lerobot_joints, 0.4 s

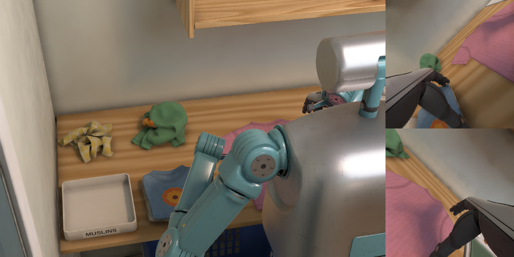R joints 40 18 -45 118 11 -104 50, 465 -89 124, 0 0 -100, 100 0 0, 96, tips 15 -12 123, 21 106 124, 4 106 125. L joints -10 36 0 143 22 -88 28, 339 283 73, -5 0 -100, -100 0 5, 96, tips 15 12 123, 21 -106 124, 4 -106 125. Torso joints 357. Base. Camera -805 561 1234, 75 -16 -64, -20 -98 1
{"right_j1.pos": 40.2, "right_j2.pos": 17.6, "right_j3.pos": -45.5, "right_j4.pos": 118.1, "right_j5.pos": 11.2, "right_j6.pos": -103.8, "right_j7.pos": 49.8, "right_grip.pos": 100, "right_thumb_x.pos": 15.0, "right_thumb_y.pos": -12.0, "right_thumb_z.pos": 123.1, "right_index_x.pos": 21.2, "right_index_y.pos": 105.6, "right_index_z.pos": 124.3, "right_middle_x.pos": 4.0, "right_middle_y.pos": 106.3, "right_middle_z.pos": 125.3, "left_j1.pos": -10.0, "left_j2.pos": 35.9, "left_j3.pos": 0.1, "left_j4.pos": 142.7, "left_j5.pos": 22.4, "left_j6.pos": -87.7, "left_j7.pos": 27.7, "left_grip.pos": 100, "left_thumb_x.pos": 15.1, "left_thumb_y.pos": 12.0, "left_thumb_z.pos": 123.1, "left_index_x.pos": 21.2, "left_index_y.pos": -105.7, "left_index_z.pos": 124.2, "left_middle_x.pos": 4.1, "left_middle_y.pos": -106.2, "left_middle_z.pos": 125.3, "t1.pos": 356.8, "forward.pos": 0.0, "left.pos": 0.0, "turn_left.pos": 0.0}

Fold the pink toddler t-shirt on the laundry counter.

{"right_j1.pos": 38.9, "right_j2.pos": 14.3, "right_j3.pos": -41.8, "right_j4.pos": 120.2, "right_j5.pos": 8.0, "right_j6.pos": -107.2, "right_j7.pos": 45.6, "right_grip.pos": 100, "right_thumb_x.pos": 15.0, "right_thumb_y.pos": -12.0, "right_thumb_z.pos": 123.1, "right_index_x.pos": 21.2, "right_index_y.pos": 105.6, "right_index_z.pos": 124.3, "right_middle_x.pos": 4.0, "right_middle_y.pos": 106.3, "right_middle_z.pos": 125.3, "left_j1.pos": -9.3, "left_j2.pos": 36.2, "left_j3.pos": 1.3, "left_j4.pos": 143.9, "left_j5.pos": 24.1, "left_j6.pos": -89.4, "left_j7.pos": 28.0, "left_grip.pos": 100, "left_thumb_x.pos": 15.1, "left_thumb_y.pos": 12.0, "left_thumb_z.pos": 123.1, "left_index_x.pos": 21.2, "left_index_y.pos": -105.7, "left_index_z.pos": 124.2, "left_middle_x.pos": 4.1, "left_middle_y.pos": -106.2, "left_middle_z.pos": 125.3, "t1.pos": 327.9, "forward.pos": -0.1, "left.pos": -0.2, "turn_left.pos": 0.0}
